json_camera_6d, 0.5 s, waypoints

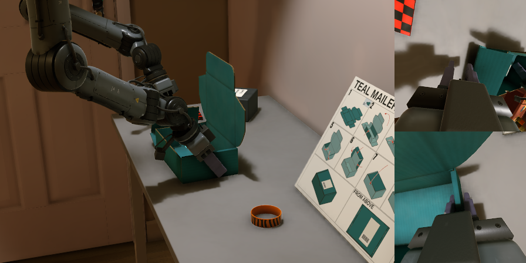R 52 93 1665, 57 68 47, 33 33 -88, 20. L -67 -32 1954, 40 92 2, 29 -11 -95, 30. Base. Camera 706, -4 -93 -36
{"right": {"position": [0.052, 0.093, 1.665], "rotation": [0.752, -0.657, 0.039, 0.333, 0.328, -0.884], "gripper": 0.020}, "left": {"position": [-0.067, -0.032, 1.954], "rotation": [0.870, -0.386, 0.305, 0.287, -0.106, -0.952], "gripper": 0.030}, "base": [0.000, 0.000, 0.000]}

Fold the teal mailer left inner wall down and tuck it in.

{"right": {"position": [0.050, 0.100, 1.666], "rotation": [0.741, -0.671, 0.030, 0.330, 0.326, -0.886], "gripper": 0.020}, "left": {"position": [-0.059, -0.019, 1.937], "rotation": [0.864, -0.392, 0.317, 0.280, -0.151, -0.948], "gripper": 0.030}, "base": [0.000, 0.000, 0.000]}
